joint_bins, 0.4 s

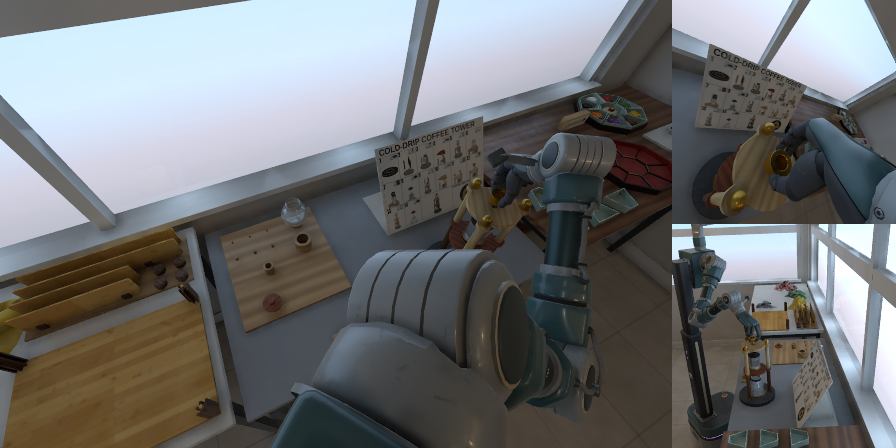R joints -38 17 98 109 42 -86 -2, -24 -653 349, -3 -1 -100, 33 -95 0, 32, tips 15 22 124, 24 69 126, 6 69 125, -10 42 56, -22 42 51. Torso joints 853. Base. Head -61 53. Camera 84 -71 846, 29 -53 -80, -88 -48 0

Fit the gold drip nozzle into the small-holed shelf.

130 125 125 126 126 133 126 45 128 128 128 128 128 128 128 128 128 128 128 128 128 128 128 128 128 128 128 128 128
